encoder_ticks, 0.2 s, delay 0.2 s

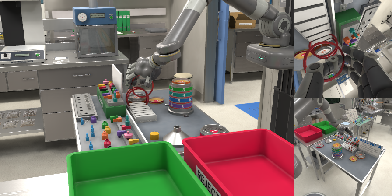R joints -11 56 18 82 -104 80 57, 768 53 160, 42 -68 -60, 85 8 52, 0, tips 0 -12 174, 30 6 176, 0 12 179, -30 5 176. Torso joints 884. Base. Camera 962 1497 539, -17 -94 -30, -98 18 -1
1927,2685,2250,2978,869,2958,2696,0,0,-12,174,30,6,176,0,12,179,-30,5,176,884,0,0,2048

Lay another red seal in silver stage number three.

2070,2561,2375,3101,992,2797,2596,0,0,-6,172,30,5,176,0,3,176,-30,5,176,884,0,0,2048
